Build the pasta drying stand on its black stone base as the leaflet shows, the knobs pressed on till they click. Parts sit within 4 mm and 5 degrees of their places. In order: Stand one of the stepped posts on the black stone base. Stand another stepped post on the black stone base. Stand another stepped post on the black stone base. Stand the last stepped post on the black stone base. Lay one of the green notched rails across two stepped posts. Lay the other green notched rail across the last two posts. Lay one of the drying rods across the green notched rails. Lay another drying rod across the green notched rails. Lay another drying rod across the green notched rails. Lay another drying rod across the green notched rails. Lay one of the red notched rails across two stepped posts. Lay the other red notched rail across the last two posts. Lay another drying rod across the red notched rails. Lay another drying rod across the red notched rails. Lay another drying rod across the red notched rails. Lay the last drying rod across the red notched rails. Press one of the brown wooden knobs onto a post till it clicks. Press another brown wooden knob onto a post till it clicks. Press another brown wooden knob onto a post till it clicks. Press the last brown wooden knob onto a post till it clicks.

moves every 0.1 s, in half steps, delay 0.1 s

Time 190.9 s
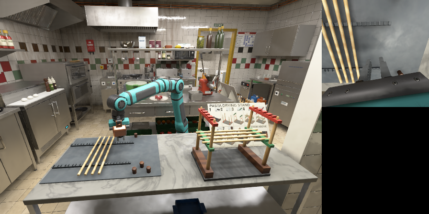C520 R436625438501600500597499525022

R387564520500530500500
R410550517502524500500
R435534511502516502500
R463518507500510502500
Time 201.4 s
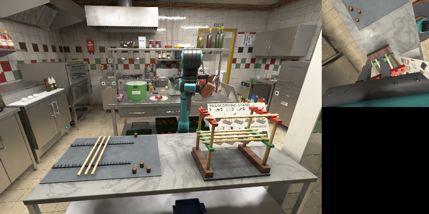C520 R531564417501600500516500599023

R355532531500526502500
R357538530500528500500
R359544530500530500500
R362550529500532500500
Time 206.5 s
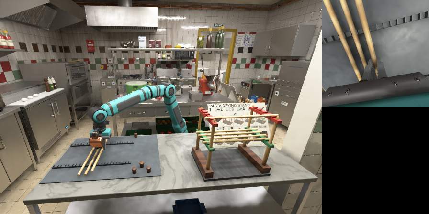C520 R412637440500600500599500511011

R604396493500468500500
R617398492500464500500
R622402492500462500500
R624404492500462498500
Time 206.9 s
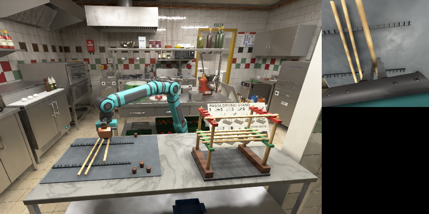C520 R424623439499600500597501525011

R624406491501462498500
R625406491499462497500
R624406490498462499500
R625404490498460499500
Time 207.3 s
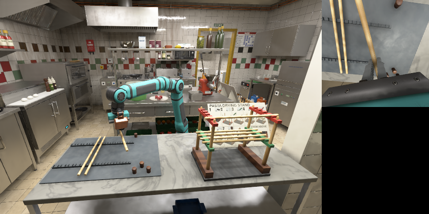C520 R446607437500600501589500546011

R623404488500460500500
R623404488501460498500
R621402488501460498500
R620398488501460498500
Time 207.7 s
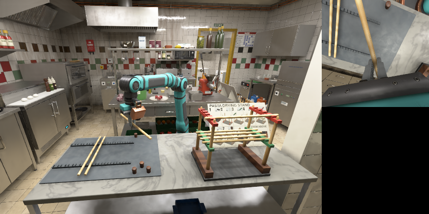C520 R465592435499600500577500564011

R617396486499460499500
R616396482499460499500
R617400480499462499500
R623408477500462500500
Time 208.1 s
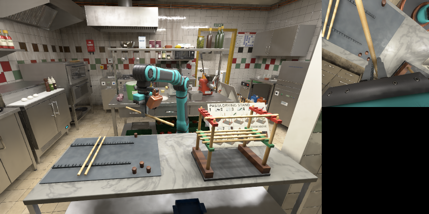C520 R481579432499600500563500578011

R631424476500464500500
R638438474500464500500
R644454476499466498500
R648466477501468497500
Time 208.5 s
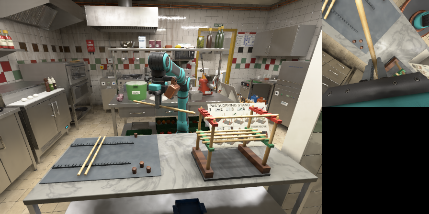C520 R503565428499600500544500590011

R650474477499470498500
R653480478500472500500
R654486478500472500500
R655490479499472498500
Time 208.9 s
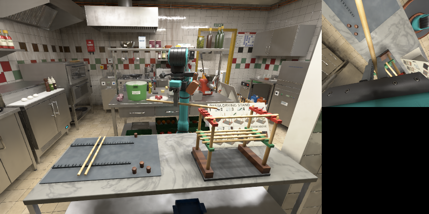C520 R523562424499600500531500595011

R654492479499472498500
R653494479500472498500
R653496479500472498500
R653498481500474498500
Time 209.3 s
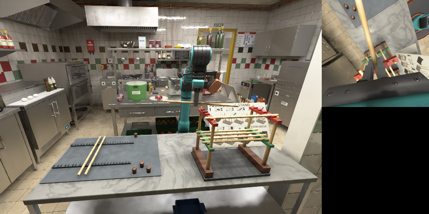C520 R550560420499600500514500599011

R655502481500474498500
R653504481500474498500
R649510482500474500500
R638514484500476500500
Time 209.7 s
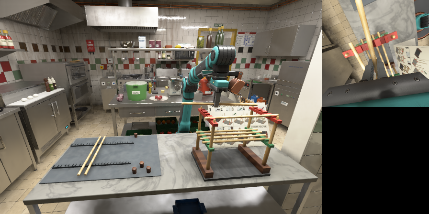C520 R573561416499600500500500600011

R608518488500482500500
R575518492500488498500
R540514497
hold
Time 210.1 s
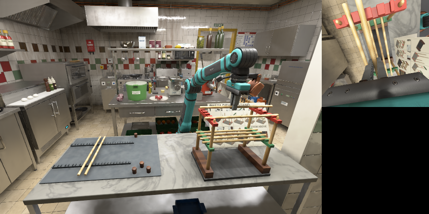C520 R590564414499600500490500600011

hold
hold
hold
R500510502
